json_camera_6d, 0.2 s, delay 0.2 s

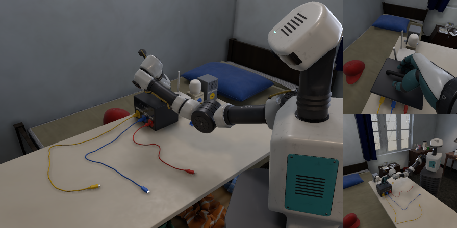R -79 -108 1399, -39 58 72, 79 -20 59, 43, tips 15 18 124, 21 75 126, 4 77 125, -12 77 122, -27 79 109. Base. Camera 767, -1 -86 -51
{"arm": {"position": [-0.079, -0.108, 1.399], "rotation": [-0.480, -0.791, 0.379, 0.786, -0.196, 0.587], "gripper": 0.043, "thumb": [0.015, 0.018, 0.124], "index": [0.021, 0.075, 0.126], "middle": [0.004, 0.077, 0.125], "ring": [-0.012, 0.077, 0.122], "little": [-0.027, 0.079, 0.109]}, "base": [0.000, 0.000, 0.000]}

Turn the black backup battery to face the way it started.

{"arm": {"position": [-0.079, -0.108, 1.399], "rotation": [-0.480, -0.791, 0.379, 0.786, -0.196, 0.587], "gripper": 0.027, "thumb": [0.015, 0.026, 0.124], "index": [0.021, 0.065, 0.125], "middle": [0.004, 0.068, 0.125], "ring": [-0.012, 0.067, 0.122], "little": [-0.027, 0.069, 0.109]}, "base": [0.000, 0.000, 0.000]}
